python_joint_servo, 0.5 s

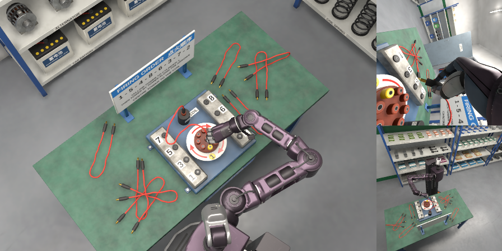R joints 89 124 -96 118 149 -56 -113, 287 -370 216, 58 15 -80, 19 93 31, 3, tips 13 29 104, 15 51 106, 5 38 53, -8 36 47, -18 35 43. Torso joints 653. Base. Camera 54 156 1744, 20 -32 -93, -83 -56 1
arm.servo_j([1.553, 2.160, -1.667, 2.064, 2.594, -0.981, -1.977])
arm.gripper.move(0.003)
arm.move_thumb(0.013, 0.029, 0.104)
arm.move_index(0.015, 0.051, 0.106)
arm.move_middle(0.005, 0.038, 0.053)
arm.move_ring(-0.008, 0.036, 0.047)
arm.move_little(-0.018, 0.035, 0.043)
torso.move(0.653)
base.move(0.000, 0.000, 0.000)

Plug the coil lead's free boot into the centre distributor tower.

arm.servo_j([1.774, 2.257, -1.868, 2.000, 2.469, -1.079, -2.545])
arm.gripper.move(0.000)
arm.move_thumb(0.017, 0.049, 0.096)
arm.move_index(0.017, 0.029, 0.096)
arm.move_middle(0.005, 0.037, 0.053)
arm.move_ring(-0.009, 0.036, 0.047)
arm.move_little(-0.018, 0.034, 0.044)
